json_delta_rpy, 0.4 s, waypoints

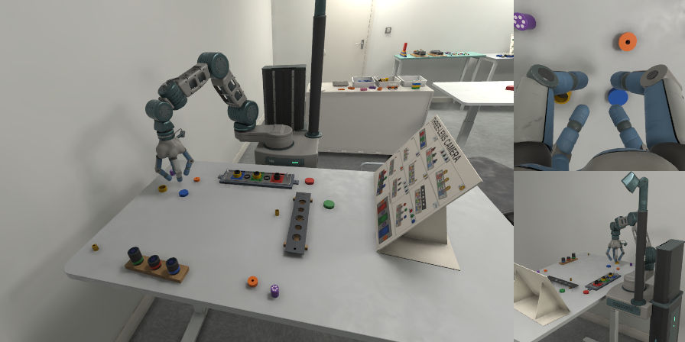R 431 -350 69, 0 1 -100, 75 66 0, 46, tips 0 -33 158, 33 0 158, 0 32 157, -33 0 157. Base. Camera 1165 189 568, -82 -23 -52, -23 97 -7

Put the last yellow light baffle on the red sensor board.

{"arm": {"position": {"x": 25.2, "y": -70.2, "z": -8.3}, "rotation": {"roll": -0.7, "pitch": -0.3, "yaw": 4.0}, "thumb": {"thumb_x": 0.0, "thumb_y": 0.1, "thumb_z": 0.0}, "index": {"index_x": -0.1, "index_y": 0.0, "index_z": 0.0}, "middle": {"middle_x": 0.0, "middle_y": 0.1, "middle_z": -0.1}, "ring": {"ring_x": 0.8, "ring_y": 0.0, "ring_z": -0.8}}}
